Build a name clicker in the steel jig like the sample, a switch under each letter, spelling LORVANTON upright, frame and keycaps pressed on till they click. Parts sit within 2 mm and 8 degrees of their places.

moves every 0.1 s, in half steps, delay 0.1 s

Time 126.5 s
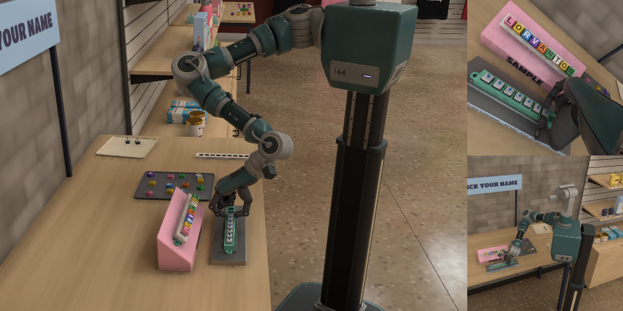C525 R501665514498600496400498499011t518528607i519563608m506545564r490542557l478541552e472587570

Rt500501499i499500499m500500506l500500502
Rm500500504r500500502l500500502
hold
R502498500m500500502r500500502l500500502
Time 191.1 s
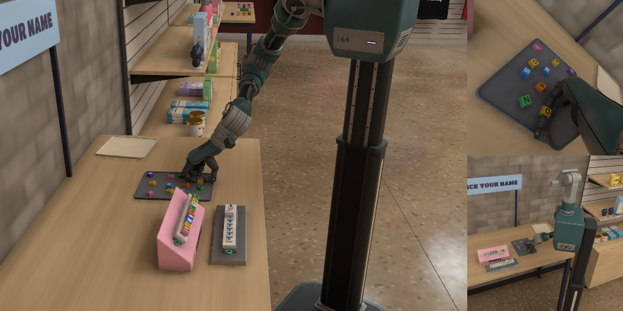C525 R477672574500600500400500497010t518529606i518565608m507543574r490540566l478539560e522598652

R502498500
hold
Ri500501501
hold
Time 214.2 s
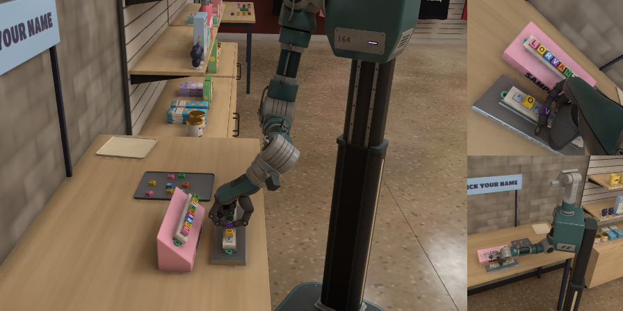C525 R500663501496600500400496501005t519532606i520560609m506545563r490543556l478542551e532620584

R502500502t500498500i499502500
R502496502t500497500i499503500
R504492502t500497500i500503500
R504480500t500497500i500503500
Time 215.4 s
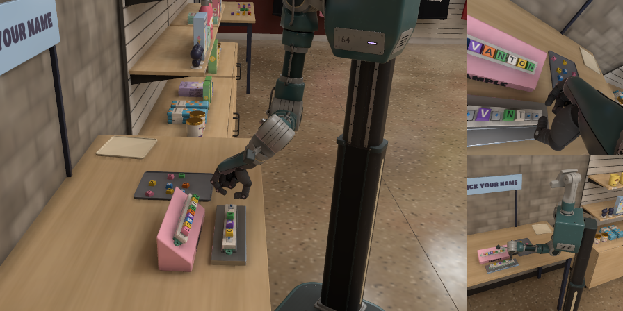C525 R499656528499600500414499552011t518529606i517565608m506543573r490541564l478539557e540622594

R447508596498592498500l501500502e572496454
R434512585500592498500r500499501e550492422
R420512572500592500500e511484404
R407516559500590500500e469478392
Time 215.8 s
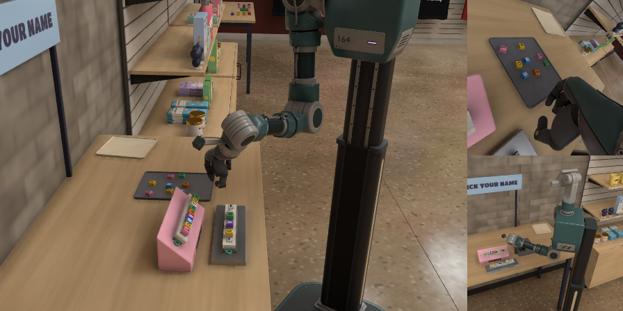C525 R488658547501600499461501592011t518529606i517565608m506544574r490540566l479539559e552621587

R396516545498590500500e427470390
R384518530498590500500e387460398
R375520516498588502500e354448421
R380520502498578502500e343434440
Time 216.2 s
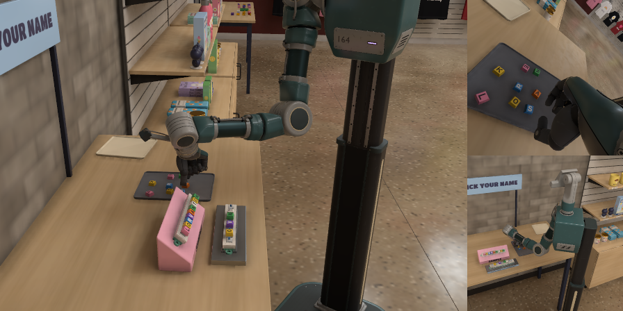C525 R466662555500600498522502598011t518529606i517565608m506544574r490540566l479539559e540616567

R392518493498564502500
R420516488498546502500
R447516487500530502500
R476512493500514502500
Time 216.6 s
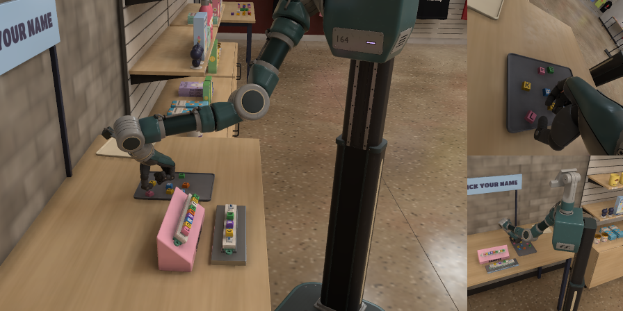C525 R446666553499600497559503581011t518529606i517565608m506544574r490540566l479539559e511603558

R492502498
hold
hold
hold
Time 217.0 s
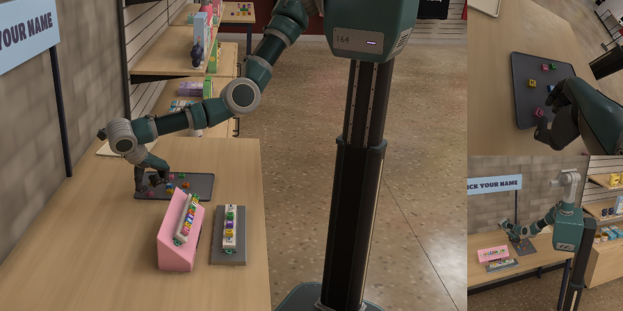C525 R444667552498600497562503579011t518529606i517565608m506544574r490540566l479539559e505599558

hold
R500510504
R498522506500502500500
R498524506
R502518502
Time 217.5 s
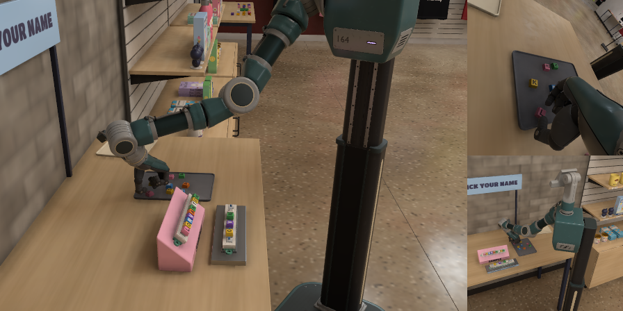C525 R443670553498600497562503579011t518529606i517565608m506544574r490540566l479539559e504598558

hold
hold
hold
hold
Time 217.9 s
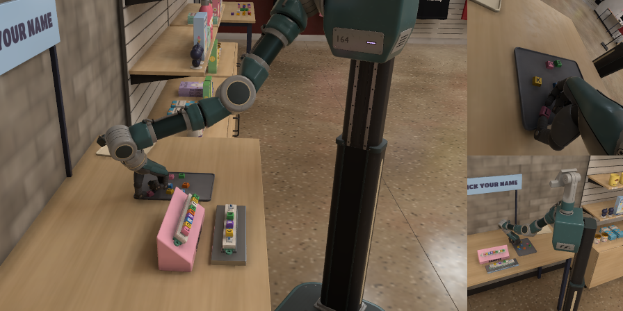C525 R443672553498600497562503578011t518529606i517565608m506544574r490540566l479539559e503598559

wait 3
Rt500505500i501495500
R504498502500502500500
Ri501495500
Rt500501500i501494500
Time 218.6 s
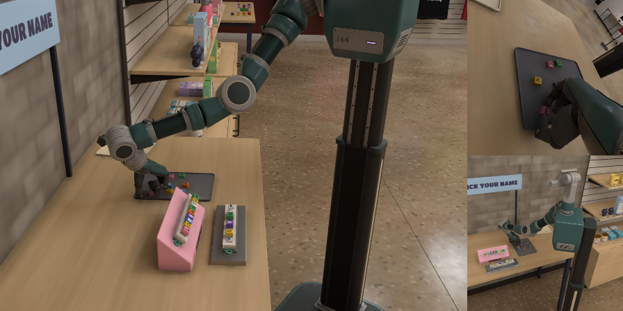C525 R443672553498600497562503578006t518532607i518562608m506544574r490540566l479539559e502598559

Rt500505497i501492496m500500499r500500499l500500499
Rt502514492i503485490m500500497r500500497l500500497
Rt503522486i504480485
Rm500500497r500500497l501500497
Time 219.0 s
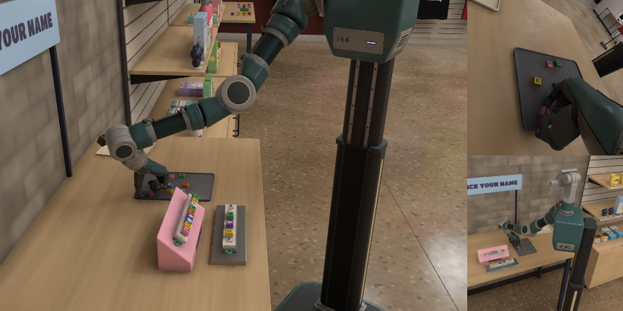C525 R443672553498600497563503578005t518531607i518560608m506544573r490540565l479539558e502597559

Rt502524486i505478485m500500497r500500497l501501498
R504494500m500500497l501501498
R504478500t502524485m500500497r500500497l500500498
R508462500500496500500
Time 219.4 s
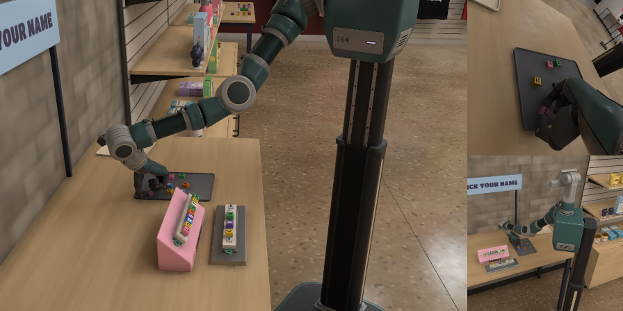C525 R443672553498600497563503578005t518532607i518560609m506544569r490540561l479540555e502598559

R528458503500486500500i505478484m500500497r500501497l500500498
R558464503500474500500
R592470499500456500500m500500497r500501498l500501498
R615472492500442502500
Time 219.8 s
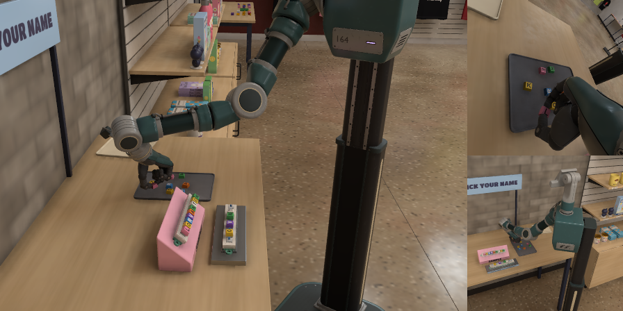C525 R448665553499600497556503583005t518532607i518560609m506544565r490540558l479540553e513603558

R627478480500430500500
R626480470502424500500m500501499r500501499l500501499e638544547
R616482456502420500500e613536564
R609484445502418500500e584530576
